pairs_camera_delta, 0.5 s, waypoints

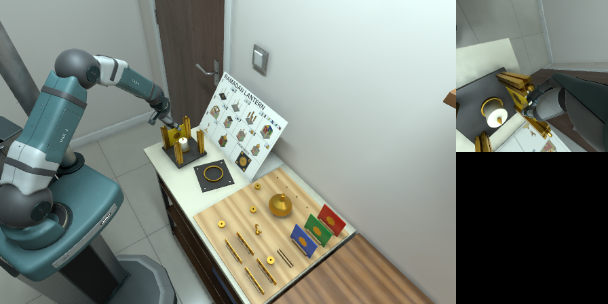R -224 -108 1232, 60 56 57, -57 -19 80, 3, tips 17 37 125, 24 57 126, 6 53 125. Base. Camera 943, 3 -68 -73

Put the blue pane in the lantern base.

position x=+7 y=-36 z=-45 rotation rx=+0.3 ry=+0.9 rz=+0.8 grip=+13 thumb thumb_x=-1 thumb_y=-6 thumb_z=-1 index index_x=+0 index_y=+6 index_z=-1 middle middle_x=+0 middle_y=+9 middle_z=+0 | base forward=+0 left=+0 turn_left=+0.0
